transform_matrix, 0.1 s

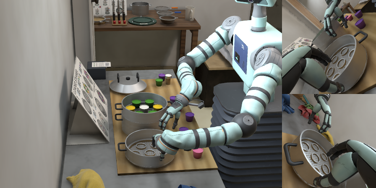R 442 204 107, 25 17 -95, 77 56 30, 56, tips 13 5 105, 18 73 105, 3 73 105. L 506 369 100, 6 -31 -95, -19 93 -31, 56, tips 12 -5 105, 18 -73 106, 4 -74 106. Base. Camera 704 1670 999, -8 -89 -44, -100 9 1
right matrix: -0.589 0.769 0.249 0.442 0.808 0.563 0.172 0.204 -0.008 0.302 -0.953 0.107; gripper: 0.056; thumb: 0.013 0.005 0.105; index: 0.018 0.073 0.105; middle: 0.003 0.073 0.105
left matrix: -0.981 -0.186 0.062 0.506 -0.196 0.932 -0.305 0.369 -0.001 -0.312 -0.950 0.100; gripper: 0.056; thumb: 0.012 -0.005 0.105; index: 0.018 -0.073 0.106; middle: 0.004 -0.074 0.106
base: 0.000 0.000 0.000

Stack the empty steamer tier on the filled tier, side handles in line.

right matrix: -0.594 0.764 0.253 0.442 0.805 0.565 0.184 0.203 -0.002 0.313 -0.950 0.101; gripper: 0.057
left matrix: -0.981 -0.186 0.062 0.506 -0.196 0.932 -0.305 0.369 -0.001 -0.312 -0.950 0.099; gripper: 0.057; thumb: 0.012 -0.004 0.105
